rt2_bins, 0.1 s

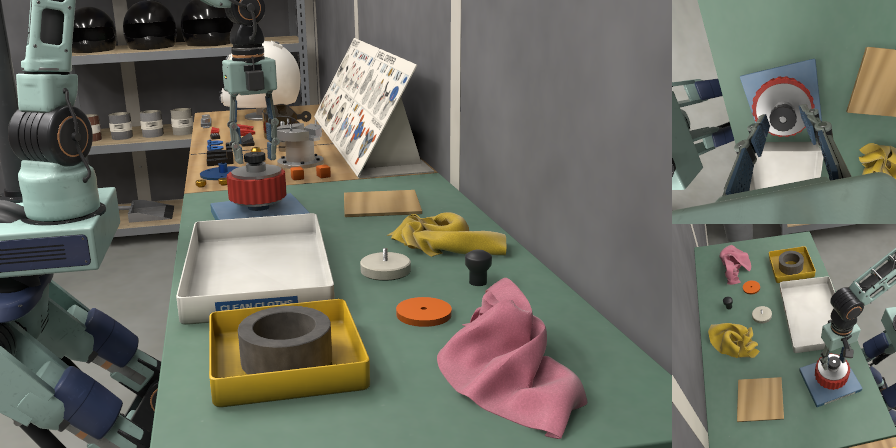R 389 131 143, -1 0 -100, 97 22 -1, 55. Base. Camera 378 -1388 480, 11 94 -31, 99 -12 -4

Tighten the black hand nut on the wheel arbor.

0 128 128 128 128 128 166 153 128 128 128
